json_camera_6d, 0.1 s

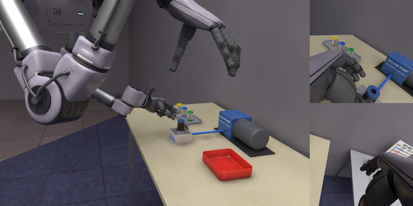R 96 -73 516, -1 96 28, 96 8 -25, 96, tips 15 -12 123, 26 105 124, 5 106 125, -16 106 122, -40 102 103. L 88 56 1172, 76 65 -3, -27 27 -93, 47, tips 15 -16 124, 23 -77 125, 5 -78 125, -11 -40 66, -27 -38 60. Base. Camera 1354, 1 -96 -28
{"right": {"position": [0.096, -0.073, 0.516], "rotation": [0.262, -0.273, 0.925, 0.965, 0.080, -0.250], "gripper": 0.096, "thumb": [0.015, -0.012, 0.123], "index": [0.026, 0.105, 0.124], "middle": [0.005, 0.106, 0.125], "ring": [-0.016, 0.106, 0.122], "little": [-0.040, 0.102, 0.103]}, "left": {"position": [0.088, 0.056, 1.172], "rotation": [0.592, -0.712, -0.377, -0.269, 0.266, -0.926], "gripper": 0.047, "thumb": [0.015, -0.016, 0.124], "index": [0.023, -0.077, 0.125], "middle": [0.005, -0.078, 0.125], "ring": [-0.011, -0.040, 0.066], "little": [-0.027, -0.038, 0.060]}, "base": [0.000, 0.000, 0.000]}

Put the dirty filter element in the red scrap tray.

{"right": {"position": [0.096, -0.073, 0.516], "rotation": [0.262, -0.273, 0.925, 0.965, 0.080, -0.250], "gripper": 0.096, "thumb": [0.015, -0.012, 0.123], "index": [0.026, 0.105, 0.124], "middle": [0.005, 0.106, 0.125], "ring": [-0.016, 0.106, 0.122], "little": [-0.040, 0.102, 0.103]}, "left": {"position": [0.106, 0.078, 1.174], "rotation": [0.593, -0.712, -0.377, -0.269, 0.266, -0.926], "gripper": 0.041, "thumb": [0.015, -0.020, 0.124], "index": [0.023, -0.073, 0.125], "middle": [0.005, -0.074, 0.125], "ring": [-0.011, -0.040, 0.066], "little": [-0.027, -0.038, 0.059]}, "base": [0.000, 0.000, 0.000]}
